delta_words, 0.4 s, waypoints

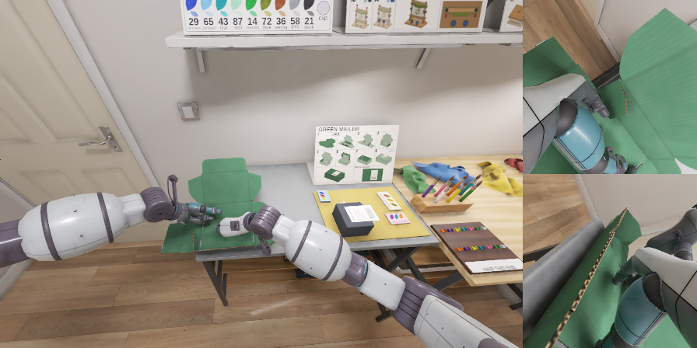R -119 707 448, -9 79 60, -99 -3 -11, 80, tips 20 -11 151, 22 123 154, 9 54 93. L -199 651 461, 85 48 23, 53 -82 -23, 48, tips 22 -11 153, 22 -105 154, 9 -54 93. Base. Camera 1524, 0 67 74, 100 0 0

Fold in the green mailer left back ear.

R right 2 down 15 away 2 tipnear 1 tipright 2 close 15t506503501i506490502m500500500 L left 36 up 6 near 22 tipaway 9 cw 13 tipright 1t500500500i500500500m500500500 B500500500
